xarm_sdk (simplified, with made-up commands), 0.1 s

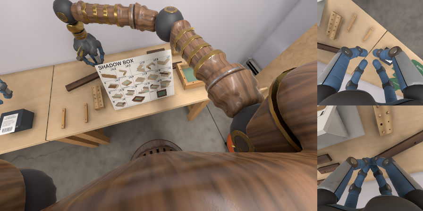R 714 202 184, 1 0 -100, 86 51 1, 2, tips 0 -10 179, 10 0 179, 0 12 179, -12 0 180. L 474 519 339, 0 0 -100, -99 15 0, 28, tips 0 23 179, 23 0 178, 0 -24 179, -24 0 179. Base. Camera 95 -11 742, 41 -11 -91, -26 -97 0
right.set_servo_cartesian([714.3, 201.5, 184.1, 179.7, 0.1, 120.4])
right.set_gripper_position(9)
right.move_thumb(0.0, -9.8, 178.9)
right.move_index(10.4, 0.0, 178.7)
right.move_middle(0.1, 11.7, 179.4)
right.move_ring(-11.7, 0.3, 179.6)
left.set_servo_cartesian([474.0, 519.2, 338.7, 179.9, 0.1, -98.7])
left.set_gripper_position(120)
left.move_thumb(0.0, 23.3, 178.9)
left.move_index(23.2, 0.2, 178.5)
left.move_middle(0.2, -24.0, 178.7)
left.move_ring(-23.8, 0.0, 179.1)
base.move(0.0, 0.0, 0.0)

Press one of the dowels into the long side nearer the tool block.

right.set_servo_cartesian([719.0, 150.5, 186.3, 180.0, -0.1, 118.4])
right.set_gripper_position(0)
right.move_thumb(1.0, 0.1, 173.4)
right.move_index(2.6, 0.0, 174.0)
right.move_middle(-0.9, -3.2, 170.9)
right.move_ring(0.2, 0.3, 172.7)
left.set_servo_cartesian([474.0, 519.5, 338.5, 179.9, 0.1, -98.7])
left.set_gripper_position(119)
left.move_thumb(0.0, 23.5, 179.0)
left.move_index(23.9, 0.2, 178.8)
left.move_middle(0.2, -24.2, 179.1)
left.move_ring(-24.1, 0.0, 179.3)
base.move(-0.1, -0.1, 0.0)
